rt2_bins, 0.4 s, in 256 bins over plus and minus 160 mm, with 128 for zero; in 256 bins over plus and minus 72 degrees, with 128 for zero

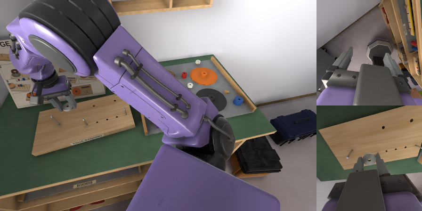R 568 -227 933, -1 -1 -100, -70 -71 1, 39. L 428 277 950, 0 0 -100, 0 -100 0, 94. Base. Head -62 51. Camera 86 -67 1384, 30 -56 -77, -88 -47 0

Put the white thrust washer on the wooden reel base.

0 158 156 118 128 128 128 253 128 128 128 128 128 128 0 128 128 128 128 128
